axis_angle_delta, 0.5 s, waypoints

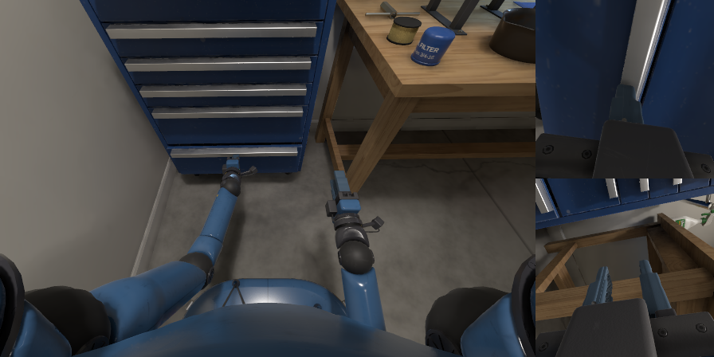R 459 -206 401, 100 0 0, 0 0 100, 36. L 736 146 177, 95 3 -31, 31 1 95, 0. Base. Head 0 55. Camera 102 0 912, 57 0 -82, 0 -100 0

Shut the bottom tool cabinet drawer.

left position: 1.0 0.1 0.0; rotation: -0.17 -0.60 0.79 0.3
base: 0.0 0.0 0.0
